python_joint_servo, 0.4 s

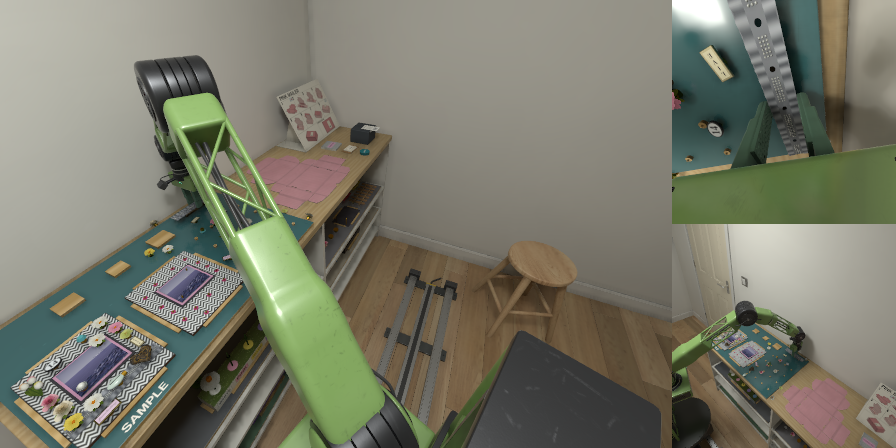R joints 11 51 76 0 53 63, 1004 -177 31, 0 0 -100, 96 28 0, 33. Torso joints 538. Base. Camera -2 131 671, 52 -58 -63, -74 -67 0
arm.servo_j([0.185, 0.892, 1.331, 0.000, 0.917, 1.097])
arm.gripper.move(0.033)
torso.move(0.538)
base.move(0.000, 0.000, 0.000)

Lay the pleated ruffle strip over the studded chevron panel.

arm.servo_j([0.164, 0.775, 1.551, 0.000, 0.814, 1.118])
arm.gripper.move(0.028)
